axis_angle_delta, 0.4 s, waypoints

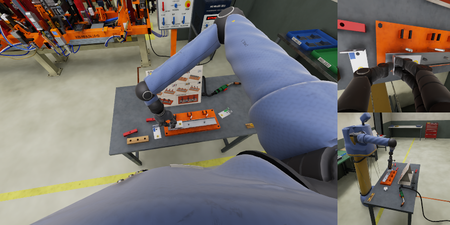R 491 -70 88, -1 -30 -96, 0 -96 30, 0, tips 0 -10 175, 15 9 177, -15 10 177. Base. Head -8 58. Camera 125 -14 845, 52 -7 -85, -14 -99 0

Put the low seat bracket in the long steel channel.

position: 0.0 0.1 -1.4; rotation: -0.97 0.11 -0.23 0.8; thumb: 0.0 1.6 -0.8; index: 0.0 -1.4 -0.6; middle: 0.0 -1.3 -0.6
base: 0.0 0.0 0.0
head: 0.8 -0.3
